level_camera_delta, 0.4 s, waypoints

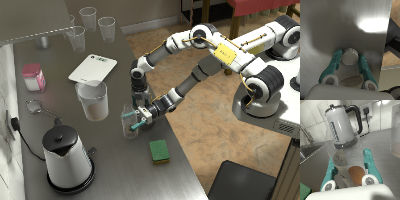R -122 1037 955, -84 0 -54, -54 0 84, 61. L -80 1091 1122, 0 100 0, 99 0 -13, 37. Camera 2018, -2 69 72, 100 4 0

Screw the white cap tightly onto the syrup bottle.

R500500500500500500490 L500488500500496501489
